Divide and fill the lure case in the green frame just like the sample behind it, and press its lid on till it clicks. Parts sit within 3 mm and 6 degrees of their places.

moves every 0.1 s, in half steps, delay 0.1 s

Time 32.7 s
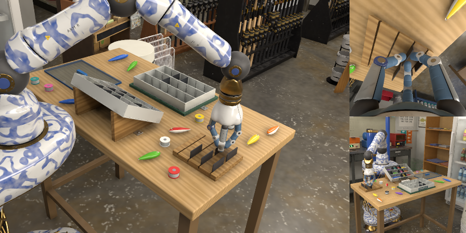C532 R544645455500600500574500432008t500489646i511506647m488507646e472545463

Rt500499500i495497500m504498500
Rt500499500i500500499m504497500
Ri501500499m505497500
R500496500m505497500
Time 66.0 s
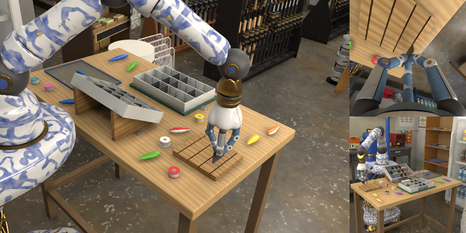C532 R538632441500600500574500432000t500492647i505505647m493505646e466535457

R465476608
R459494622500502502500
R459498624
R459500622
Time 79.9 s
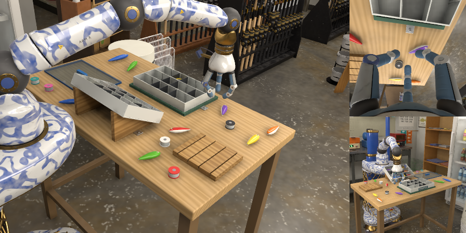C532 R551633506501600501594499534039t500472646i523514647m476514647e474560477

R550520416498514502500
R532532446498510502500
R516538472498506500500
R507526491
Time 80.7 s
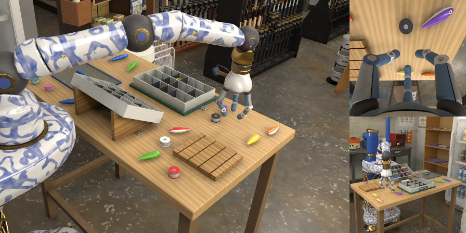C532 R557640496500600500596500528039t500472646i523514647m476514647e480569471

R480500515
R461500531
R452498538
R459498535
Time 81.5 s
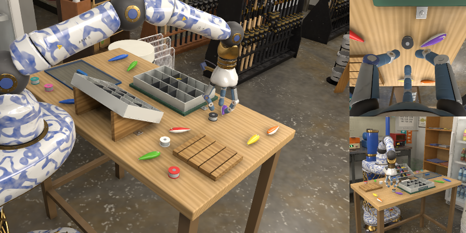C532 R548640503500600500596500528039t500472646i523514647m476514647e474557476

R500500502
R493500507
R484500514
R479498517e486486516
R480500513
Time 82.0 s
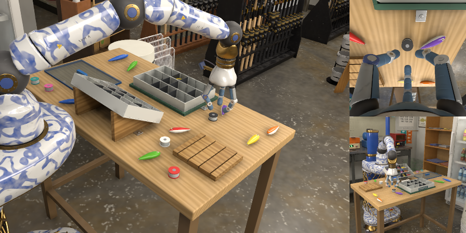C532 R546640505500600500596500528039t500472646i523514647m476514647e472555478

R489500509
hold
hold
hold
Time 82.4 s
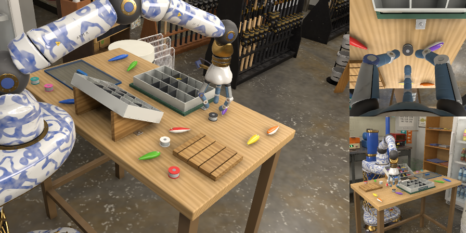C532 R544640507500600500596500528039t500472646i523514647m476514647e471554479

R500514500
R500528500
R500536500
R498532500
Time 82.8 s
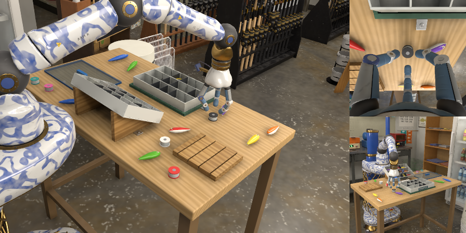C532 R544646507500600500596500528039t500472646i523514647m476514647e472556479

R500524500
R500512500
hold
hold
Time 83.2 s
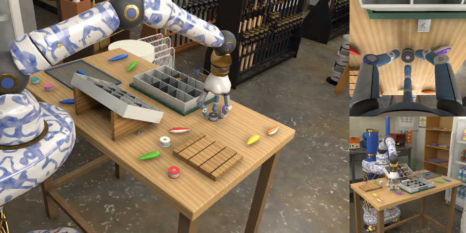C532 R544648507500600500596500528039t500472646i523514647m476514647e472558479

R500500500
hold
Rt500502500i497498500m502499500
R500502500t500504500i495497500m504497500
hold
Rt500504501i495497500m504497500
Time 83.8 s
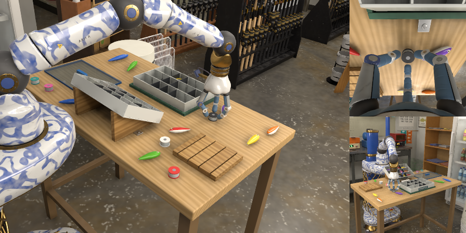C532 R544649507500600500596500528030t500476646i519511647m480511647e472558479

Rt500504501i495497500m504498500
Rt500505500i495497500m505498500
Rt500502499i498499499m502500499
Rt500504498i494496497m506497497
Rt500506497i491495495m508496496
hold
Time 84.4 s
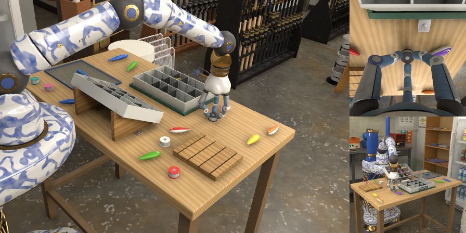C532 R544649507500600500596500528024t500479646i517509647m482510646e472558479

hold
Rt500503499i494497497m506497497
R500500500t500504499i493496497m507496497
R500486500t500505498i492496496m508496496
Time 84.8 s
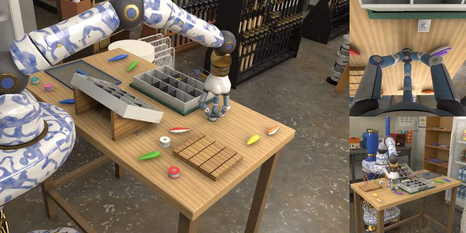C532 R544649507500600500596500528018t500483645i514507645m485509645e472558479

R498470502500496500500t500506498i490495495m509495496
R490450515500486500500
R481440534500474500500
R467448564500458500500
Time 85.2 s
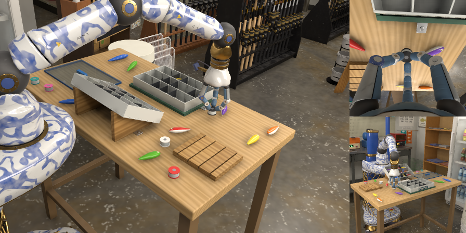C532 R542639510500600500593500538018t500482646i513507645m485508645e470553480

R454464585500448500500
R452482588500450500500
R457492577500458500500
R468502558500472500500
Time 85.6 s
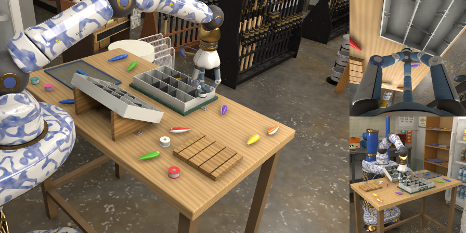C532 R532634528500600500574500567018t500482646i513507645m485508645e465552486

R479506537500484502500
R489504519
R497502506
hold
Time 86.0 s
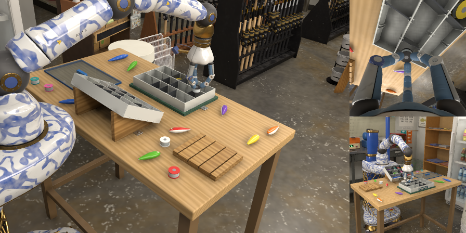C532 R530635533499600500569501572018t500482646i513507645m485508645e464554488

hold
hold
R502510500
R504522503500500498500
R502526502
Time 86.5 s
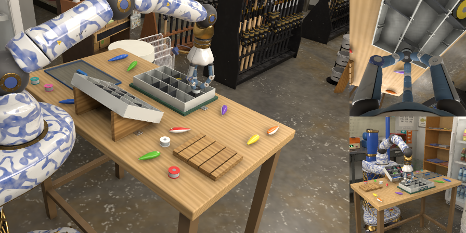C532 R530638533500600500569500572018t500482646i513507645m485508645e465555489

R500522500
R500516500
R500510500
R500504500
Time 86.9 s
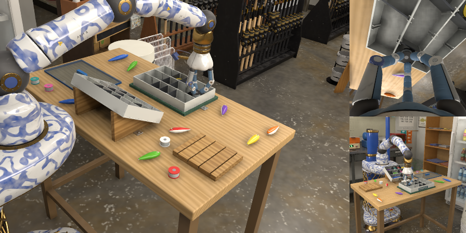C532 R530641533500600500569500572018t500482646i513507645m485508645e465557489

hold
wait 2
Rt500497499i503502500m497502500
hold
Rt500496499
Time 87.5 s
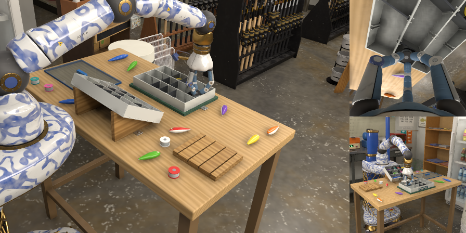C532 R530642533500600500569500572021t500481645i515508645m484509645e465557489

Rt500494501i503502500m497502500
Rt500494501i503502500m496502500
Rt500496502i504502501m496503501
Ri505503501m496502501
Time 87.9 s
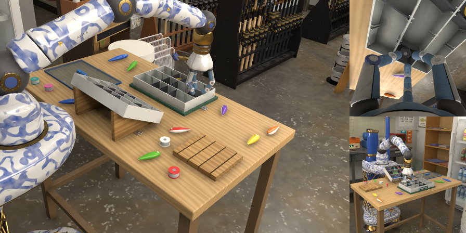C532 R530642533500600500569500572030t500475645i518510645m480511645e465557489

Ri505503501
Rm496502502
Rm496503502
Rm496503502
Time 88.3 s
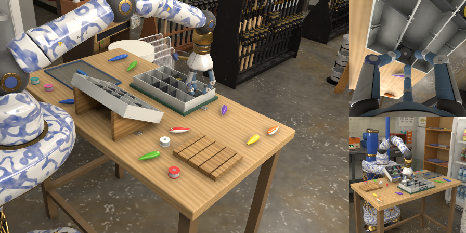C532 R530641533500600500569500572037t500474647i523513646m477513647e465557489

Rm496504501
Rt500499500m499501500
R500500500
R500494498
R497474492500502500500m499500500
R495456477500504500500
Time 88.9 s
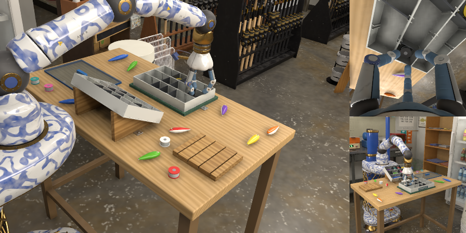C532 R530639533500600500569500572038t500473647i523513646m476514647e465555489

R488460444500510500500
R482476411500516502500
R477488390500520502500
R476496382500524500500
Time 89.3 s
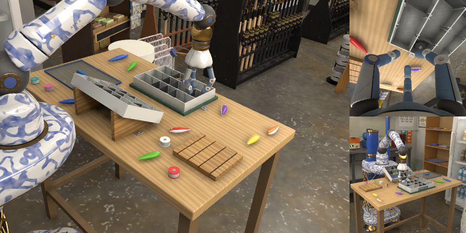C532 R526633516500600500577500564039t500473647i523513646m476514647e460540480

R476500380500526500500
R474500379498528502500
R476500380498530502500
R476500380498532502500
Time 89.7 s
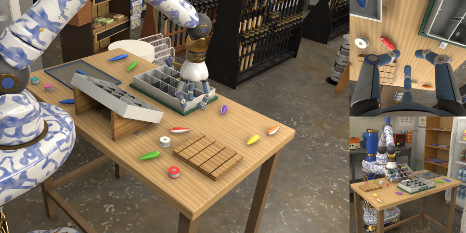C532 R520633487501600501589499545039t500473647i523513646m476514647e455528469

R476500378500532502500
R474500379500532502500
R476498382498530502500
R476498382498528500500
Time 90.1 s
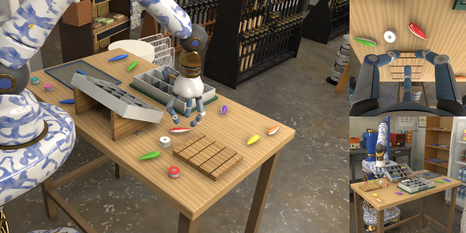C532 R516633465500600501597500526039t500473647i523513646m476514647e451522459

R476500380498528500500
R476502382500526502500
R478510392500520502500
R482520409498514500500
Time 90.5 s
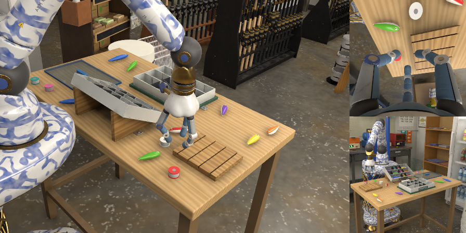C532 R510634440500600501600500508039t500473647i523513646m476514647e449519450

R488530442498510500500
R494536473
R499526492
R500508498500502500500
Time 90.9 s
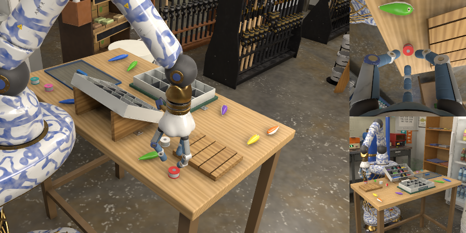C532 R509641432500600500600500503039t500473647i523513646m476514647e452521447

hold
hold
R502514502
R502528502
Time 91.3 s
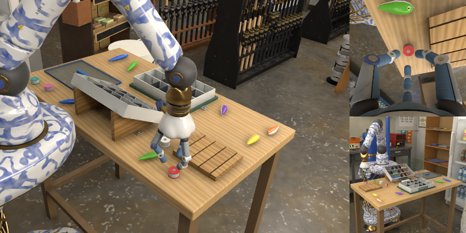C532 R509642432500600501600500502039t500473647i523513646m476514647e453521447

R502534500
R502532498498500500500
R500524500
R500514500
